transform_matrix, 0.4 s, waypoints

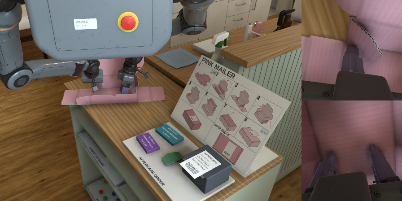R 471 -63 18, 2 27 -96, 100 -6 0, 60. L 532 71 31, 49 -2 -87, -6 -100 -1, 0. Base. Camera -750 -5 801, 82 -13 -56, -15 -99 1
right matrix: 0.058 0.998 0.016 0.471 0.962 -0.061 0.267 -0.063 0.268 0.000 -0.963 0.018; gripper: 0.060
left matrix: 0.871 -0.060 0.487 0.532 -0.056 -0.998 -0.024 0.071 0.488 -0.007 -0.873 0.031; gripper: 0.000
base: 0.000 0.000 0.000

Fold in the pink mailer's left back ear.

right matrix: 0.057 0.998 0.016 0.470 0.960 -0.059 0.274 -0.061 0.274 0.000 -0.962 0.011
left matrix: 0.907 -0.066 0.415 0.505 -0.061 -0.998 -0.025 0.056 0.416 -0.003 -0.909 0.029
